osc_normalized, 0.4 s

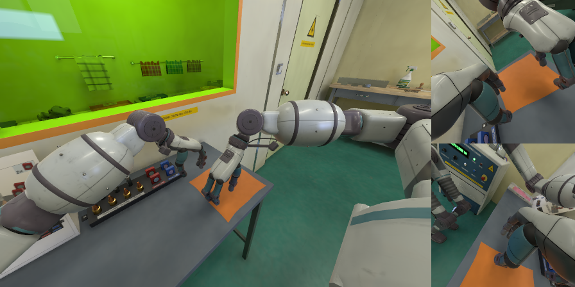R 459 -303 99, 1 3 -100, 1 100 3, 56, tips 21 20 154, 30 96 154, 5 96 155. L 621 -285 114, 0 -2 -100, 0 100 -2, 56, tips 22 -20 153, 30 -96 155, 6 -97 155. Base. Head -42 32. Camera 230 -60 507, 63 -57 -53, -67 -74 0

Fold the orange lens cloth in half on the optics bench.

[-0.006, -0.426, -0.149, 0.000, 0.000, 0.000, 0.06, 0.000, 0.000, 0.000, 0.000, 0.000, 0.000, 0.000, 0.000, 0.000, 0.008, -0.468, -0.223, 0.000, 0.000, 0.000, 0.05, 0.000, 0.000, 0.000, 0.000, 0.000, 0.000, 0.000, 0.000, 0.000, 0.000, 0.000, 0.000, 0.000, 0.000]
